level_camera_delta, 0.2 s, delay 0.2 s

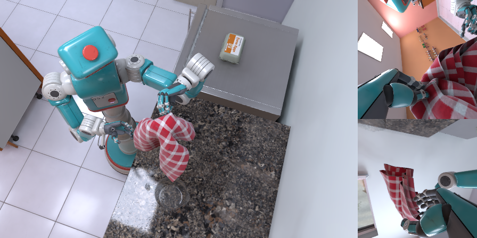R -150 882 265, 46 -58 -68, 88 18 44, 34, tips 10 9 82, 14 53 83, 3 53 83, -8 54 80, -19 55 72. L -20 712 285, -14 37 -92, 94 34 0, 0, tips 10 -23 83, 14 -33 83, 2 -32 84, -8 -30 79, -17 -30 72. Camera 2122, 2 93 36, 100 -3 0

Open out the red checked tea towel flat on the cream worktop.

R519495471500500500501t500500500i500501500m500500500r500501500l500501500 L500500499t507459469i496523485m502514491r501503498l500499500
